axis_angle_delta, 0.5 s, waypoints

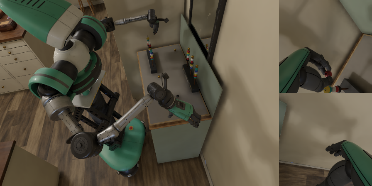R 578 -173 1158, 0 0 -100, 100 0 0, 96, tips 15 -12 123, 21 106 124, 4 106 125, -13 107 122, -28 104 102. L 300 616 1053, -17 1 -99, -6 -100 0, 10, tips 15 -34 125, 24 -60 126, 6 -58 126, -10 -42 56, -22 -42 51. Base. Camera 580 -575 1865, -25 57 -78, 96 23 -14

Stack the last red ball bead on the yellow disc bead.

right position: 0.0 0.0 0.0; rotation: -0.54 -0.83 -0.10 0.1
left position: -5.6 -1.0 1.0; rotation: 0.02 0.02 -1.00 14.7; gripper: 0.0; thumb: 0.1 -1.4 -0.5; index: -0.1 0.7 -0.2; middle: -0.1 0.6 -0.3; ring: 0.0 0.0 0.0; little: 0.1 0.1 0.0
base: 0.0 0.0 0.0
